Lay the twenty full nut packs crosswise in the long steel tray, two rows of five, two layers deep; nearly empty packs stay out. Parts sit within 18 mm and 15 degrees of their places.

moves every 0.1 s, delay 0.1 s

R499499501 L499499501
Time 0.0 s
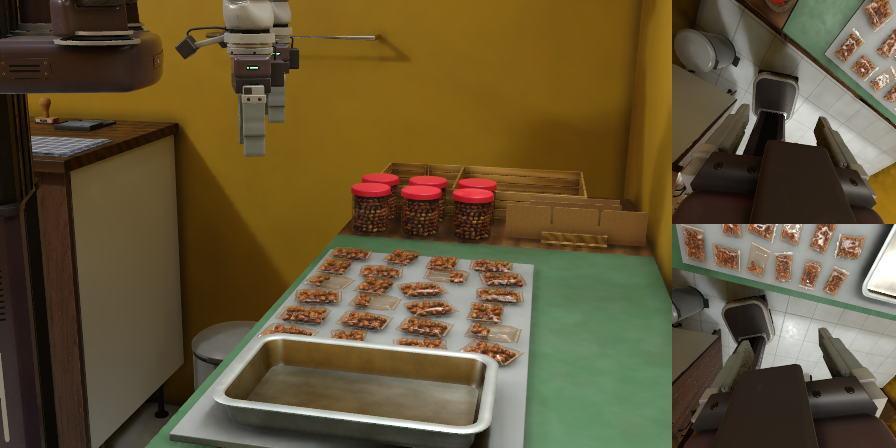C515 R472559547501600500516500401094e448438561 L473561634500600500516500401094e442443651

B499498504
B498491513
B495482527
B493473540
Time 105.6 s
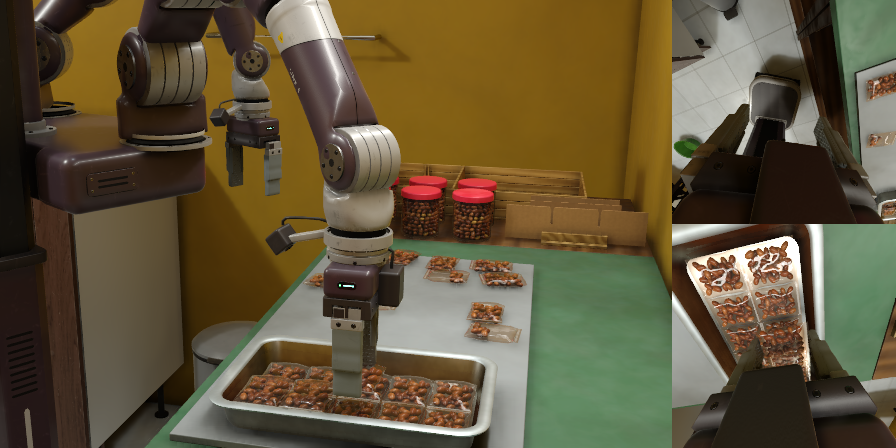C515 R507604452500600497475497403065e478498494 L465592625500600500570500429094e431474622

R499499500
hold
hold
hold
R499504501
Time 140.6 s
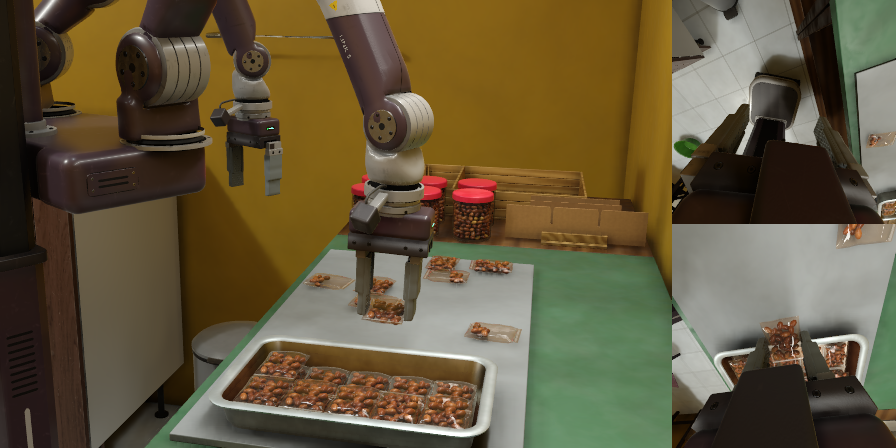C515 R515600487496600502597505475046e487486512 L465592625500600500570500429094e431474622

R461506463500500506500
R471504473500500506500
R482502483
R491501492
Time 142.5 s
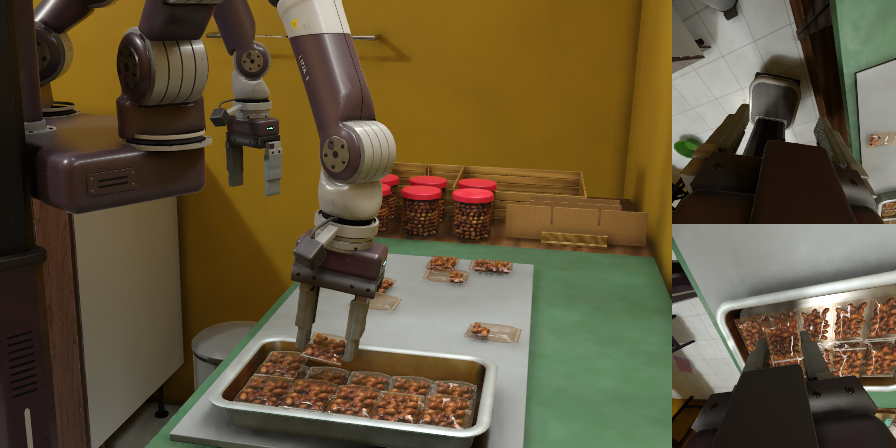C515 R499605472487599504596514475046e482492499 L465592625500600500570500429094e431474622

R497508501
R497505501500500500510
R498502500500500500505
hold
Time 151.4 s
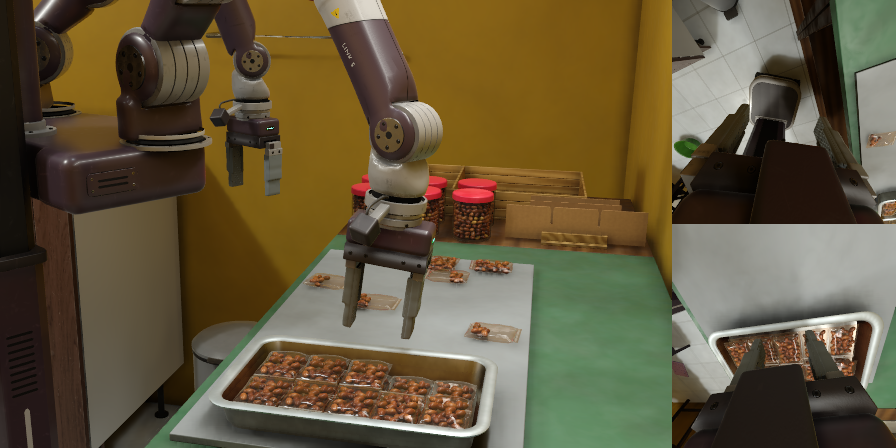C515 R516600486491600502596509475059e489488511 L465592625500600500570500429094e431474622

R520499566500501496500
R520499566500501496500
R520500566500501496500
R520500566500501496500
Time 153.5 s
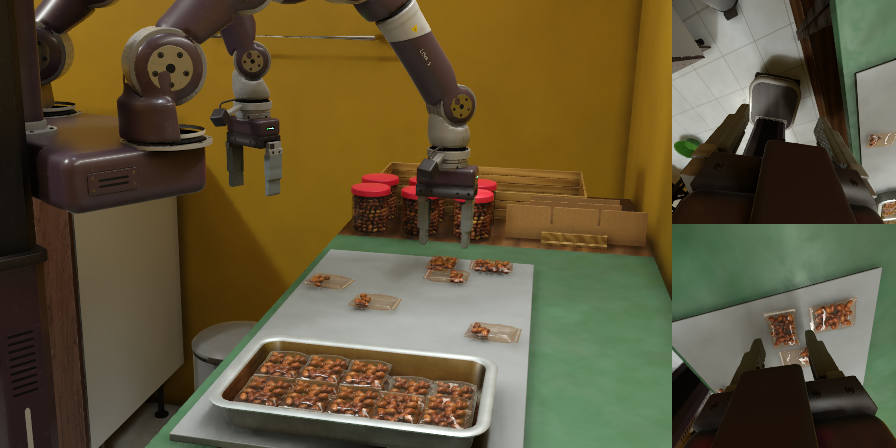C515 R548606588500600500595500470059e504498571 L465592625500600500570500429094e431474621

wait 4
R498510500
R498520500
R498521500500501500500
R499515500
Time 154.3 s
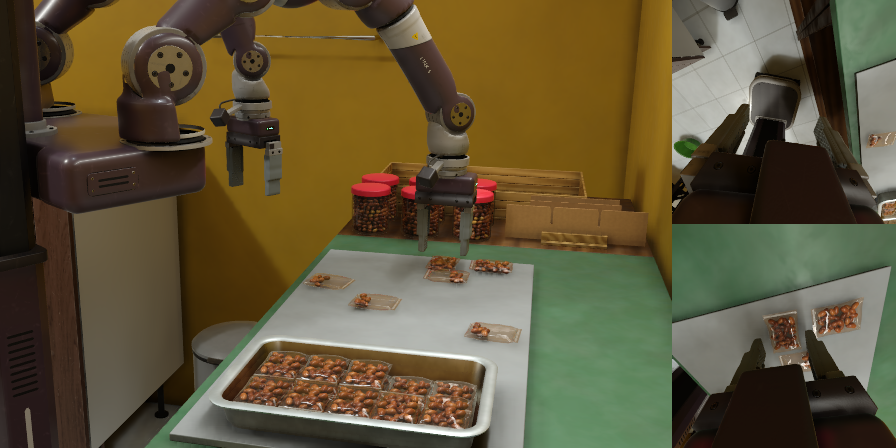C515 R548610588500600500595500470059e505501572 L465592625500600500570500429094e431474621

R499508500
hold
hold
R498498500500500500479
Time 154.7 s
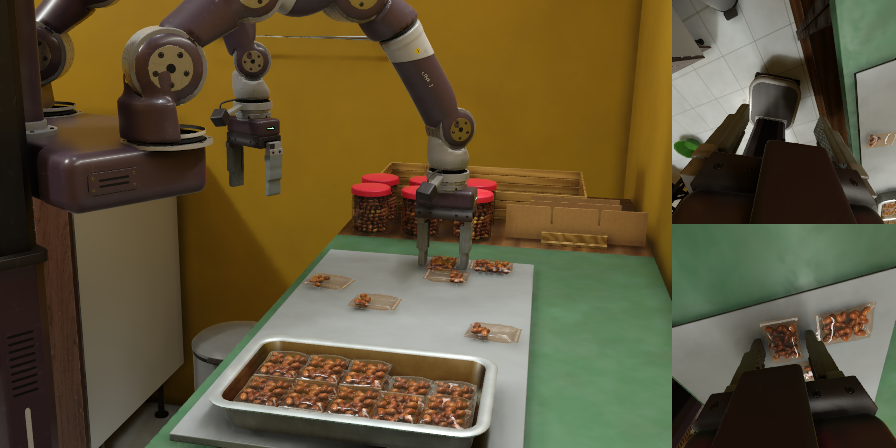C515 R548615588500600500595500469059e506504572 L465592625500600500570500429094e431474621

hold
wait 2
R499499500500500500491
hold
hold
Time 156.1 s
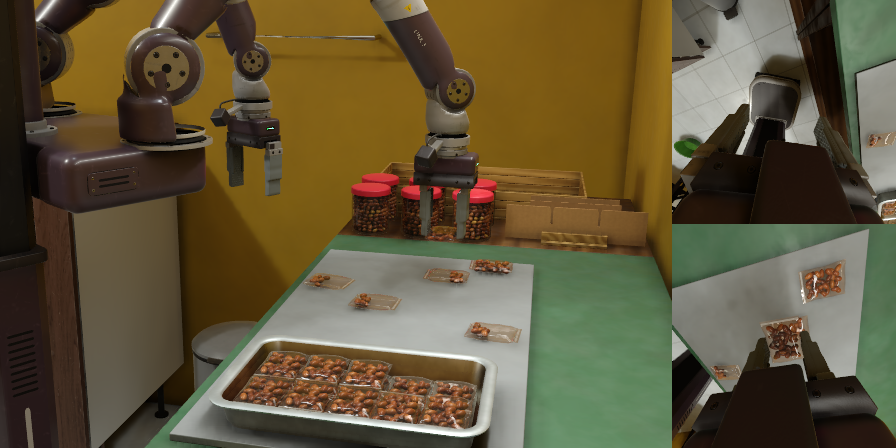C515 R545598572501600501595500470046e501489563 L465592625500600500570500429094e431474621

R486497432
R486499431499499500500
R485500432
R485500432499499501500
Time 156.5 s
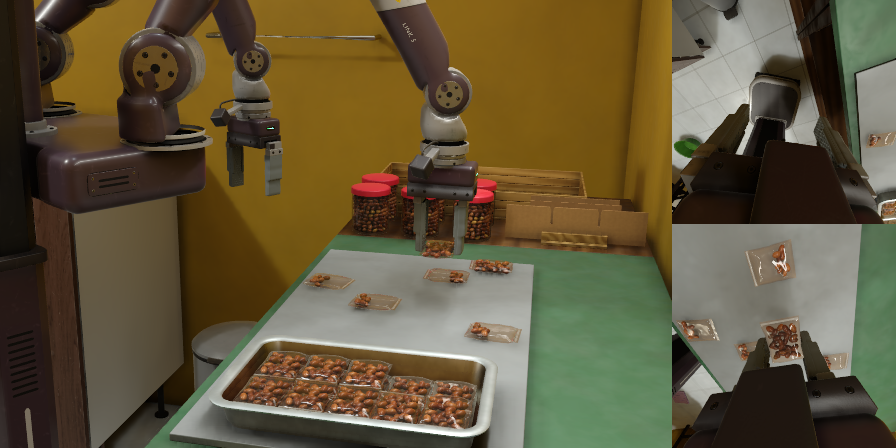C515 R539597540500600501596500471046e498484543 L465592625500600500570500429094e431474622

R486501431
R485503431499499502500
R485504431499499503500
R485505431500499504500
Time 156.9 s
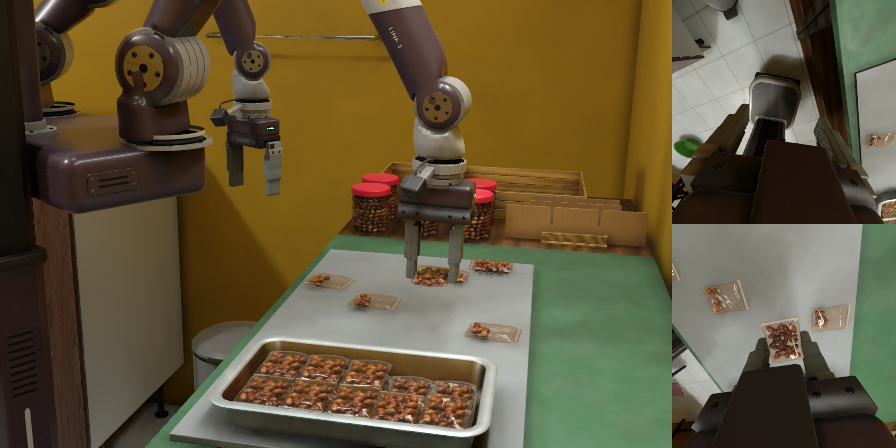C515 R533598512497600502596503473046e496486526 L465592625500600500570500429094e431474622

R484506431500499504500
R485506432500499504500
R485506434500499504500
R485506437500499504500
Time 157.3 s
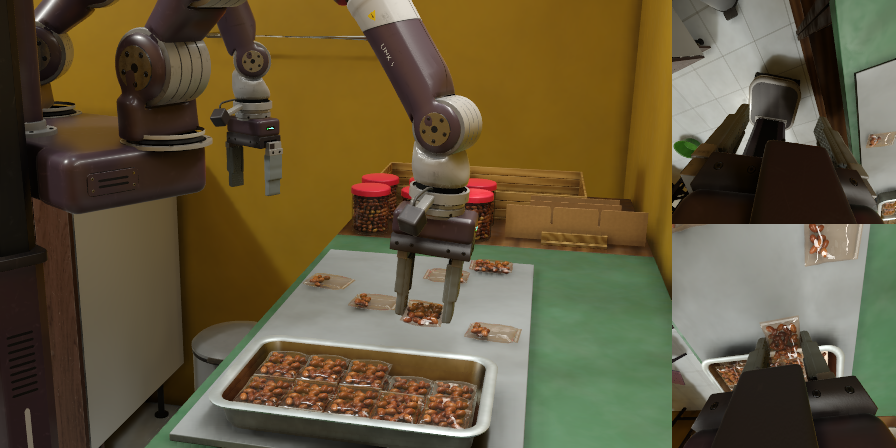C515 R528600487492600504596509474046e494491513 L465592625500600500570500429094e431474622

R487505448500499504500
R490504462499499503500
R494502477499499502500
R497501488
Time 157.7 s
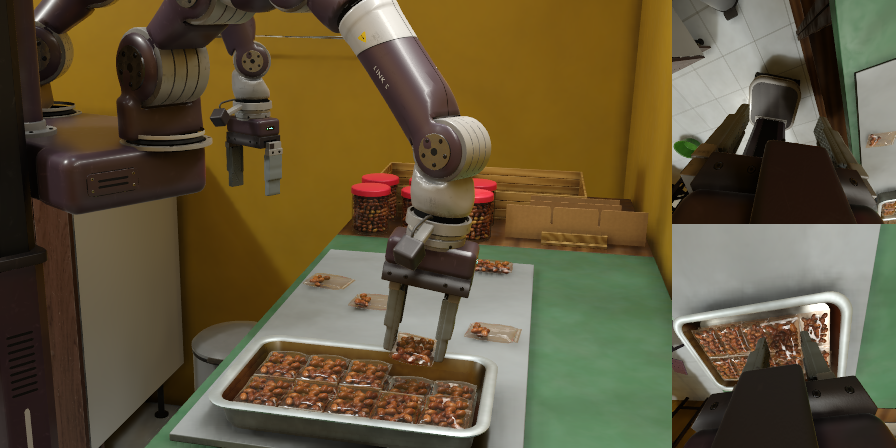C515 R524602466487599504596514476046e493501499 L465592625500600500570500429094e431474622

hold
R499499499
hold
hold
hold
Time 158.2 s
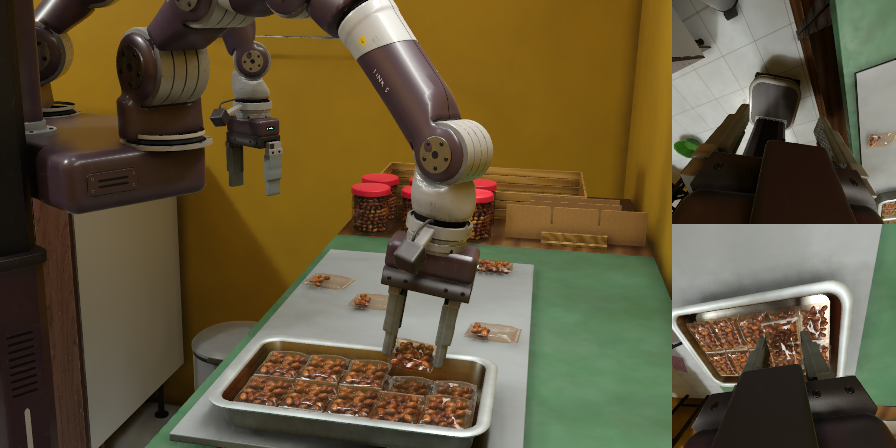C515 R524603465486599504596514476046e493501499 L465592625500600500570500429094e431474622

R499504500
R499508501
R498511501
R497511501
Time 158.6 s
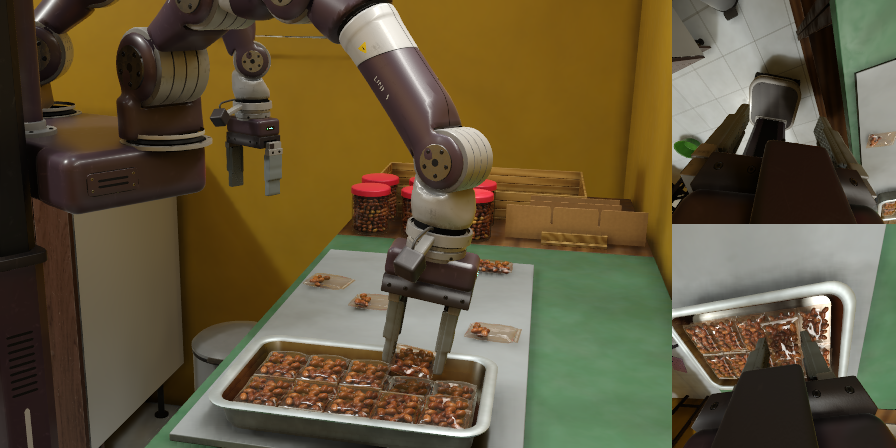C515 R524605465486599504596514476046e493503499 L465592625500600500570500429094e431474622

R497508501
R497505501500500500510
R497502501500500500505
hold
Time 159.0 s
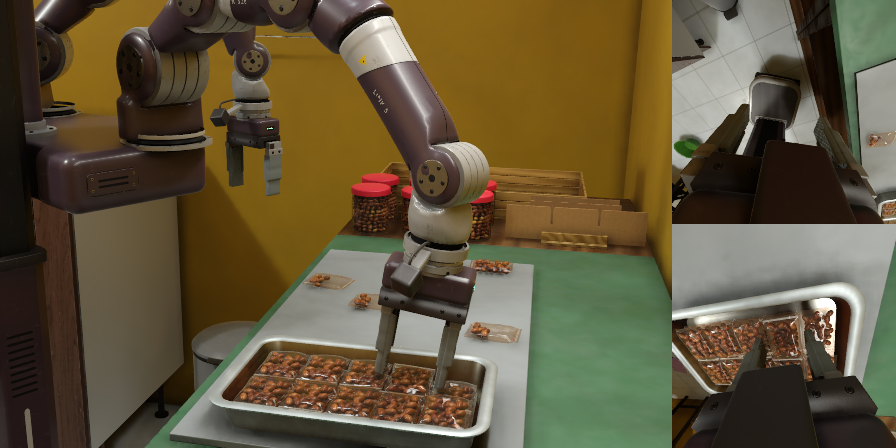C515 R523609465486599504596514476056e494505498 L465592625500600500570500429094e431474622

hold
hold
hold
R500489501
R500480501500500500527
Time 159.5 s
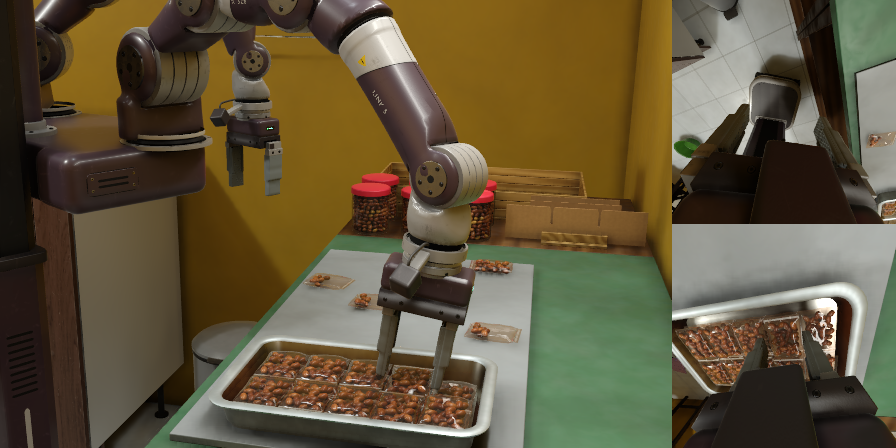C515 R523609465486599504596514476051e493505498 L465592625500600500570500429094e431474622

R501479505500500499500
R503484512
R510490529499500498500
R517494545499500497500
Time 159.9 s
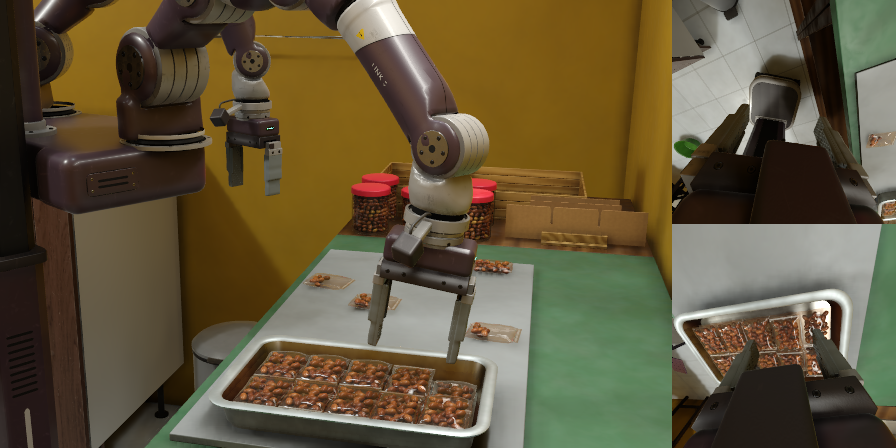C515 R524601469488599503596513476078e492499500 L465592625500600500570500429094e431474622

R521496557499500497500
R523497563499500496500
R524499565500500495500
R524499564500500496500
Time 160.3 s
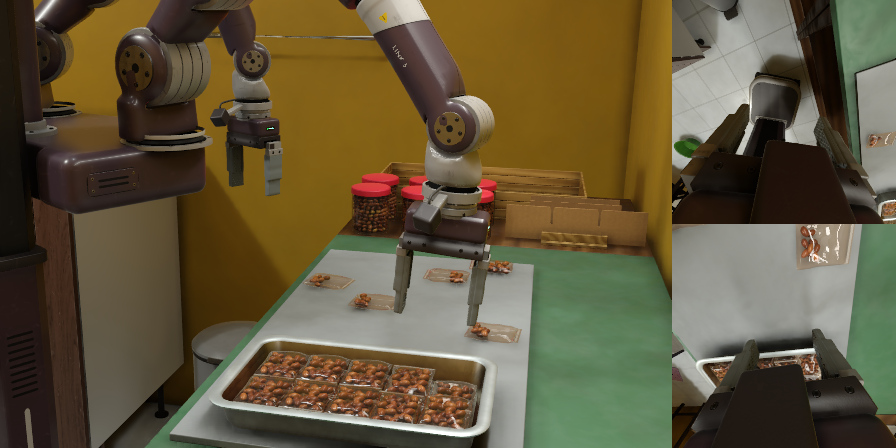C515 R534600493493600501597507476078e496492514 L465592625500600500570500429094e431474622

R524499564500500496500
R524500566500500496500
R524501565500500496500
R523502565
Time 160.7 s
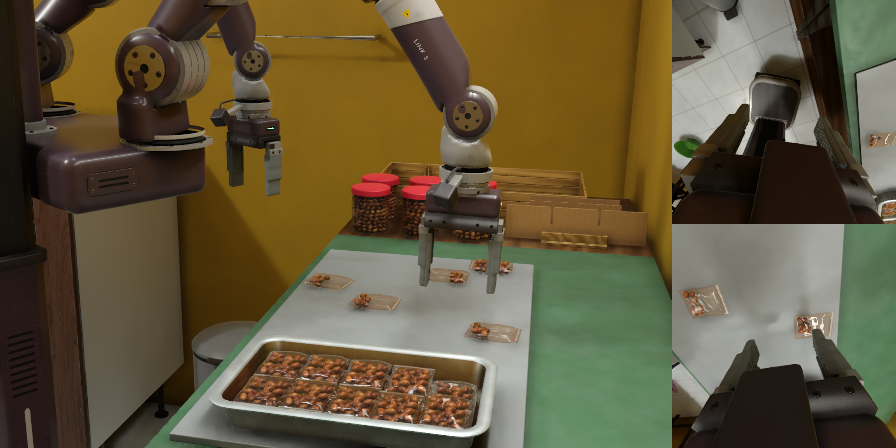C515 R544600521498600499597502476078e501490530 L465592625500600500570500429094e431474622

R523503565
R524505566
R523506566
R523505565
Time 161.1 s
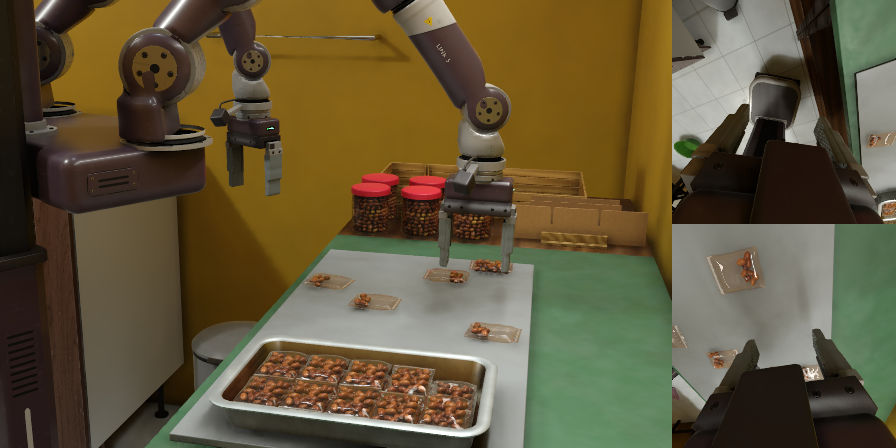C515 R555602548499600499597501476078e507494546 L465592625500600500570500429094e431474622

R522505564
R521506559
R517505549
R512504536
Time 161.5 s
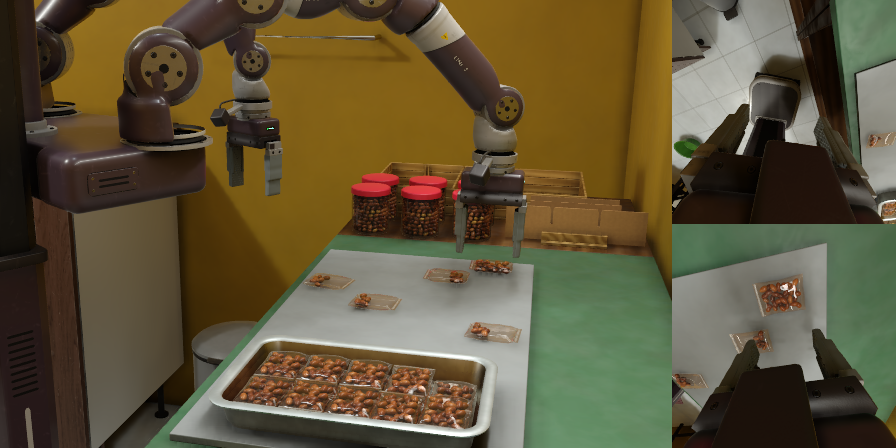C515 R564605574499600499597501476078e511504561 L465592625500600500570500429094e431474621

R507501522
R503500511
R501499504
hold
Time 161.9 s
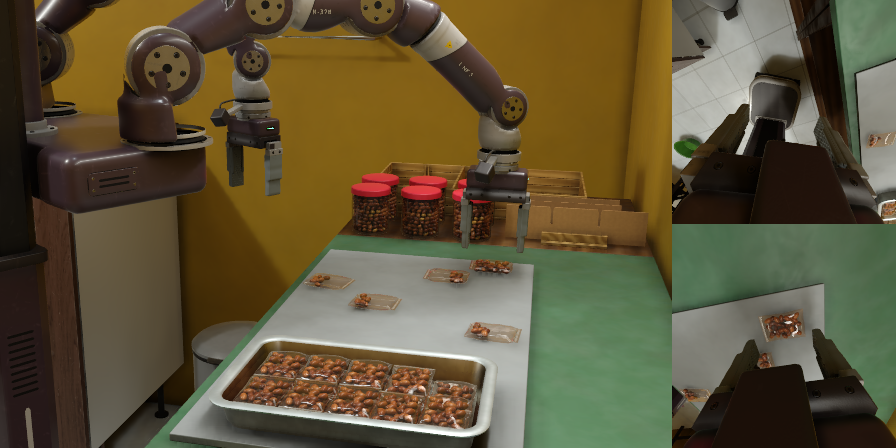C515 R567606582499600500597501476078e512509567 L465592625500600500570500429094e431474621

hold
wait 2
R499510500
R499520500499501500500
R498521500
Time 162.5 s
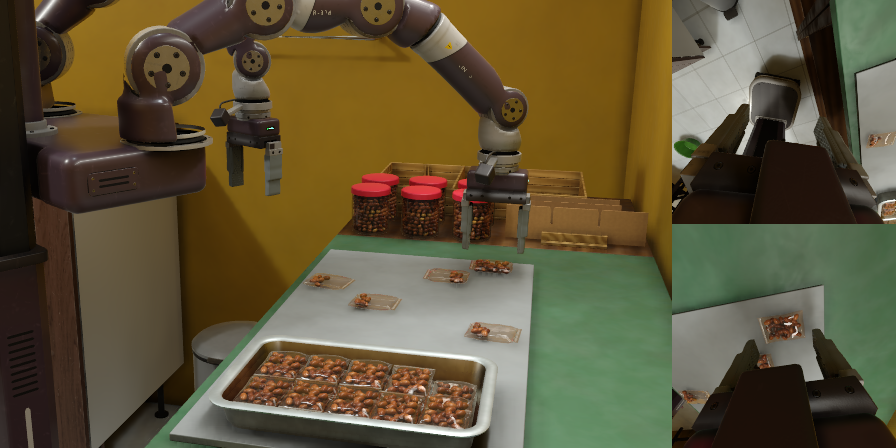C515 R567608582500600500597500476078e513511567 L465592625500600500570500429094e431474621

R498515500500500499500
R498507500
R499501500
hold
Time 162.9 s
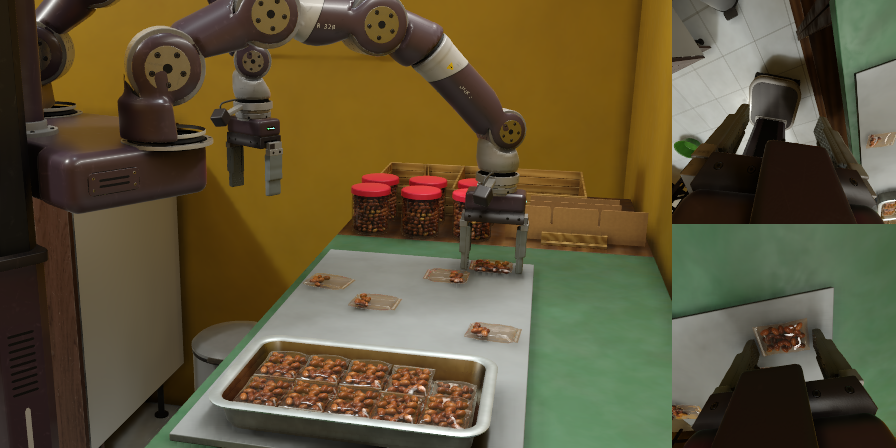C515 R567615582500600500597500475078e514516568 L465592625500600500570500429094e431474621

R499499500500500500479
hold
hold
hold
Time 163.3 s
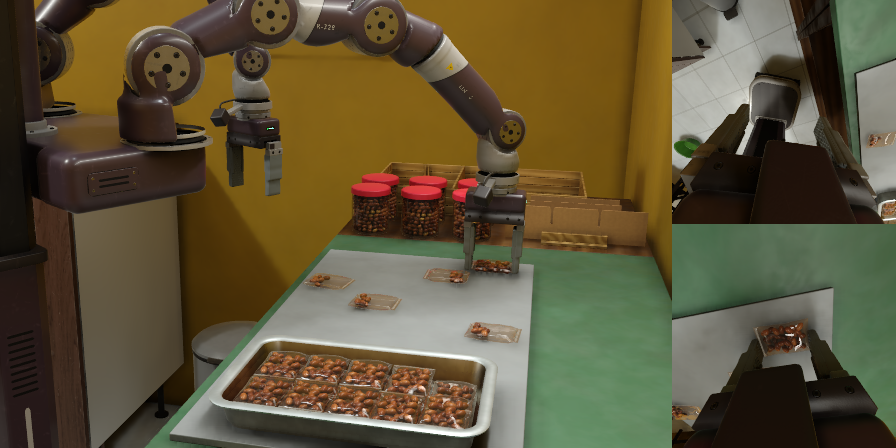C515 R567615582500600500597500475065e514516568 L465592625500600500570500429094e431474621

R499498500500500500491
hold
hold
R498499500
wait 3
R499489500
R499479499
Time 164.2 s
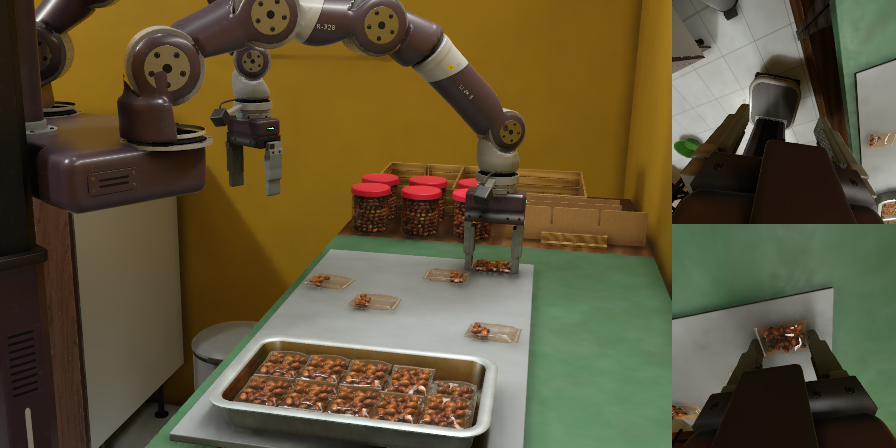C515 R567615582500600500597500475065e514516568 L465592625500600500570500429094e431474621

R498470495500502500500
R495467488500505500500
R491468471500511500500
R486473454500517500500
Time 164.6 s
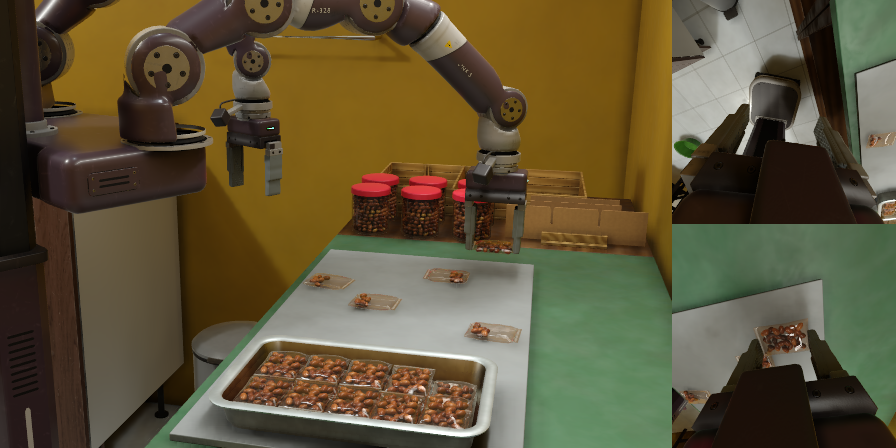C515 R567604580500600500596500472065e512507566 L465592625500600500570500429094e431474621

R483482442500522501500
R481491436499524501500
R480497434499525501500
R480498434499525501500
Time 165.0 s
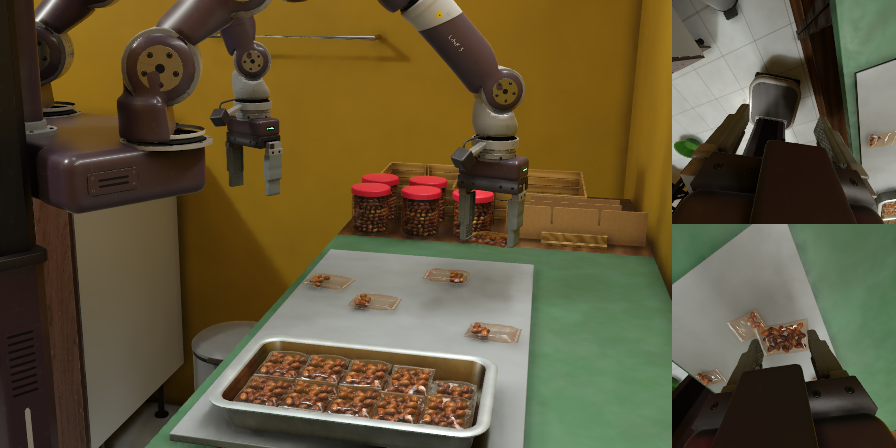C515 R560597557501600501584500445065e508495553 L465592625500600500570500429094e431474621

R480499433499525500500
R480499433499525500500
R480500434498525501500
R480502433497525501500
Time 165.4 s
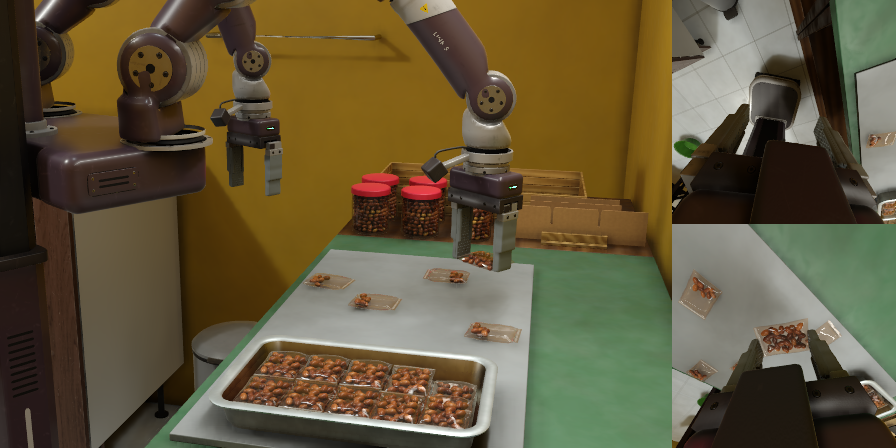C515 R553597529501600501558500419065e504490537 L465592625500600500570500429094e431474622

R479505432497526501500
R479505432496526500500
R480505432495525500500
R480505433495525500500
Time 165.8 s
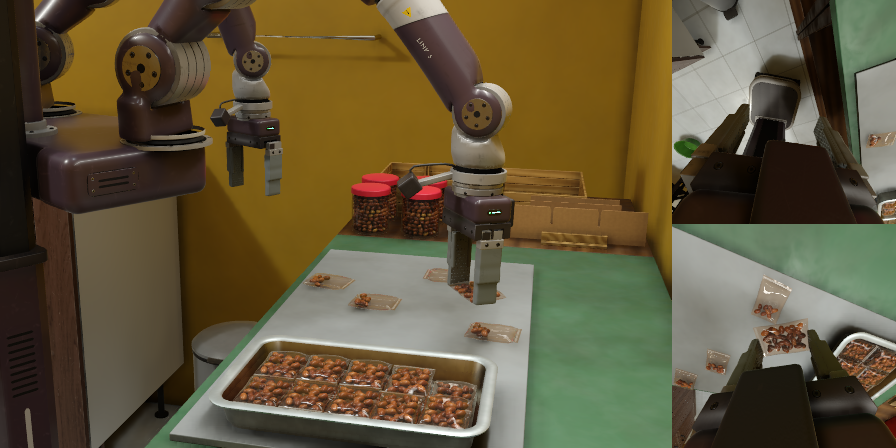C515 R545598501499600498525498403065e500492522 L465592625500600500570500429094e431474622

R480506435495524500500
R482505439495522499500
R484505449496519499500
R488504462497514499500
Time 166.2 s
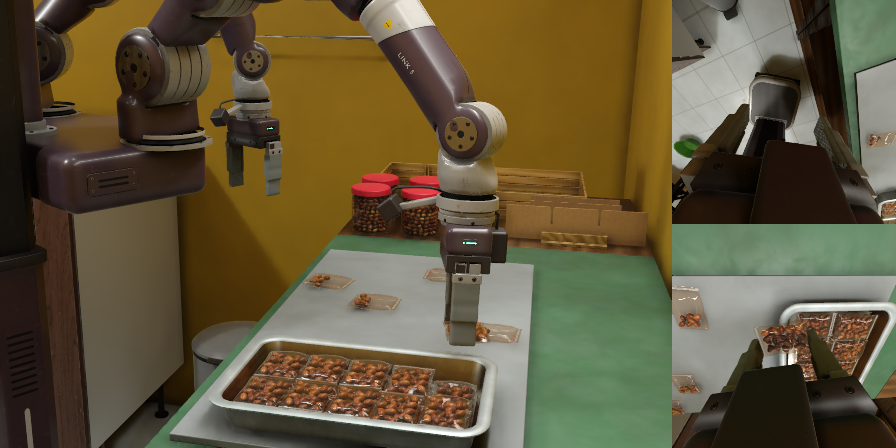C515 R537601474498600493490493401065e496497508 L465592625500600500570500429094e431474622

R493501477497509499500
R496500489
R497500496499501500500
hold
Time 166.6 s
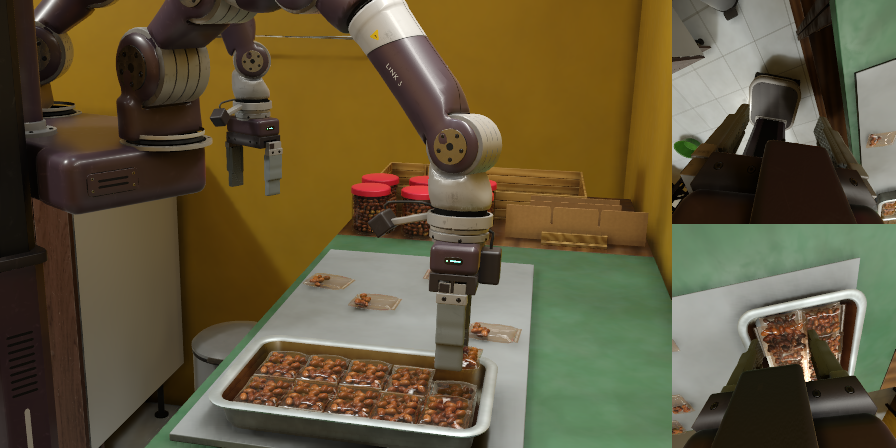C515 R534602463498599490476490403065e495500503 L465592625500600500570500429094e431474622

hold
hold
hold
R500503501
R500508502
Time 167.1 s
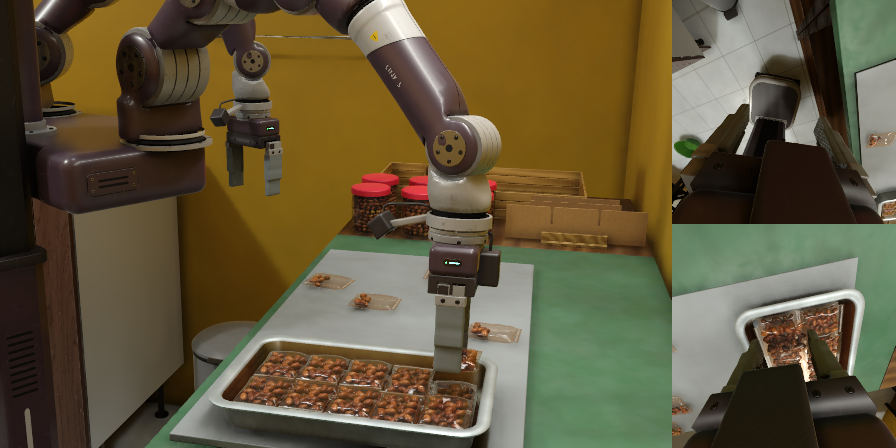C515 R534603463498599490476489404065e495500502 L465592625500600500570500429094e431474622

R499511502
R497511501
R496508501
R496505501500501500510
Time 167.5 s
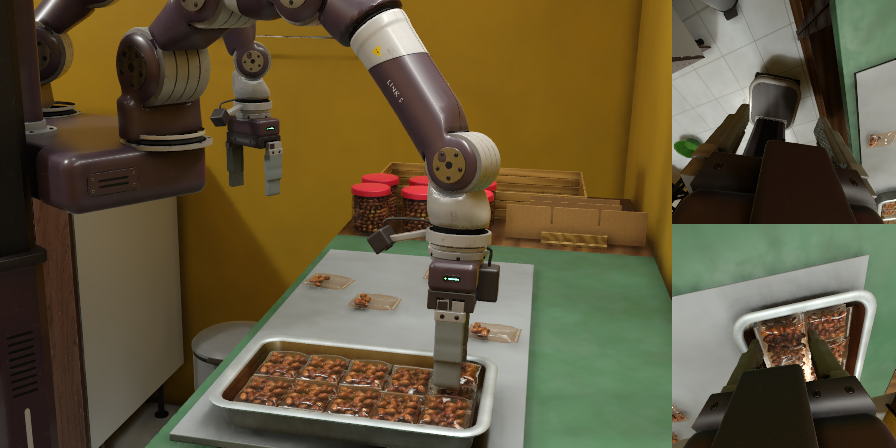C515 R533608463497599490476490404065e496503502 L465592625500600500570500429094e431474622

R498502501500501500504
R499500501500500500500
hold
hold
hold
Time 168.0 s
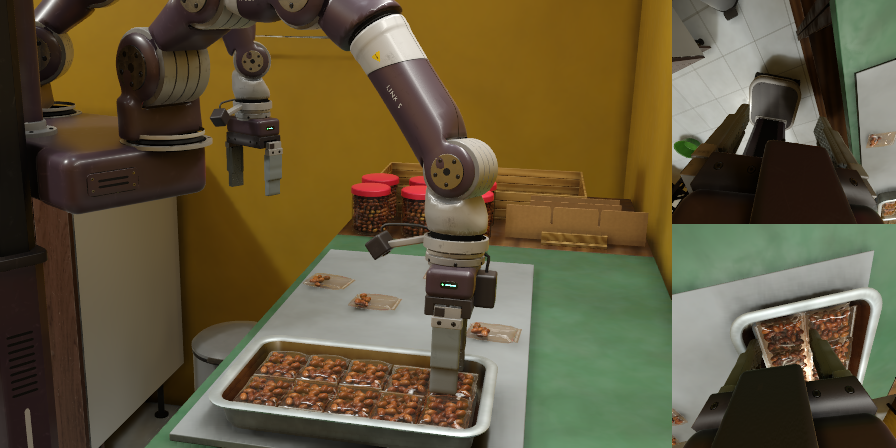C515 R533609463497599490475490404069e496504502 L465592625500600500570500429094e431474622

hold
R499488500
R499476500
R498465503
R495458510501500500525
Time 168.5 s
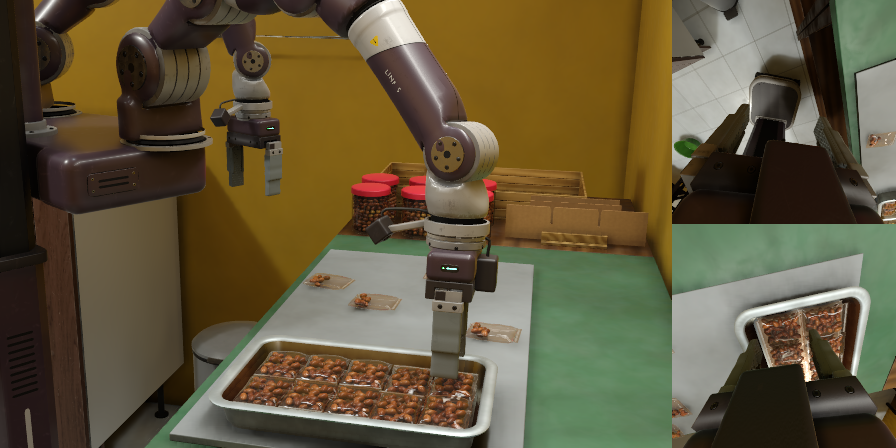C515 R533602463498599490475489404069e495501502 L465592625500600500570500429094e431474622

R490454524502500500500
R484452538503500499500
R480453552504500499500
R476457560506500500500
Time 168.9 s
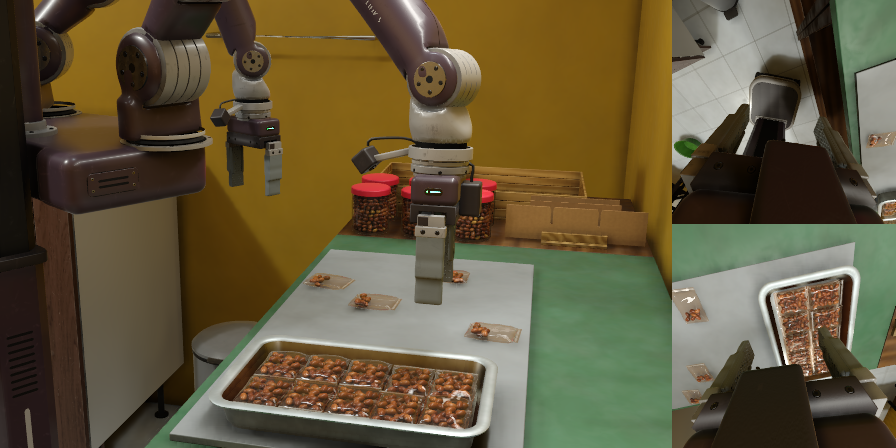C515 R528583475499600492475492403094e488484510 L465592625500600500570500429094e431474622

R477465558506500500500
R479474550505500500500
R485483535504500501500
R491490520503500501500
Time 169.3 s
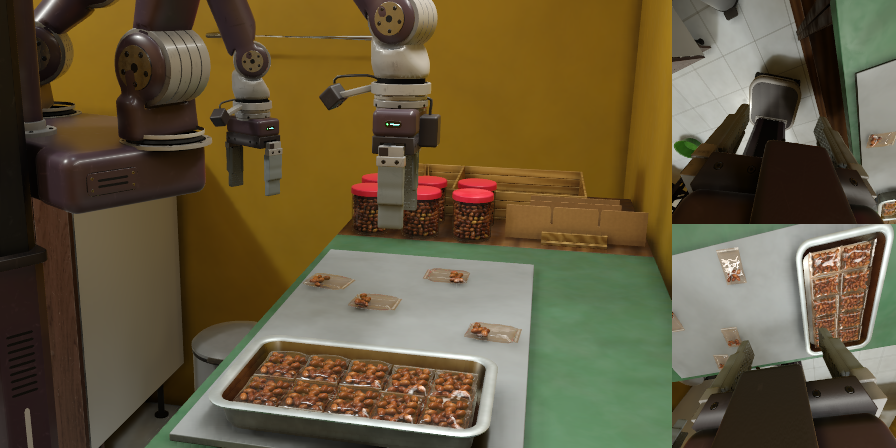C515 R520570498501600497475498403094e476468525 L465592625500600500570500429094e431474622

R496496509
hold
R498499501
hold
